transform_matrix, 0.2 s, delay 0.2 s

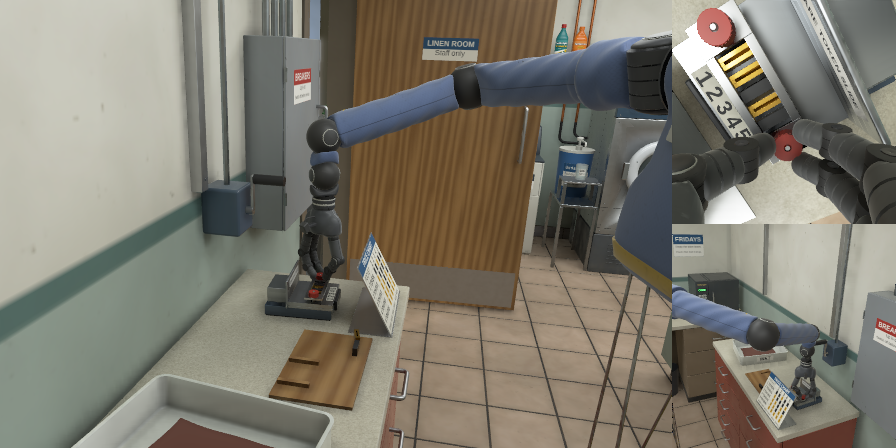R 682 -609 85, 1 0 -100, 75 -66 0, 13, tips 0 -18 176, 15 16 178, -15 18 178. Camera 676 745 650, -2 -95 -30, -100 1 3
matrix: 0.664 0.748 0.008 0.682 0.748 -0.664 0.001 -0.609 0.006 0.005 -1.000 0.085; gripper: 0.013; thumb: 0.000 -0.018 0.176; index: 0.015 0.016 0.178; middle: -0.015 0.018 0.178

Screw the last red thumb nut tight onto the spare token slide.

matrix: 0.773 0.635 0.007 0.681 0.635 -0.773 0.001 -0.609 0.006 0.003 -1.000 0.085; gripper: 0.000; thumb: 0.000 -0.009 0.172; index: 0.015 0.012 0.176; middle: -0.015 0.011 0.175
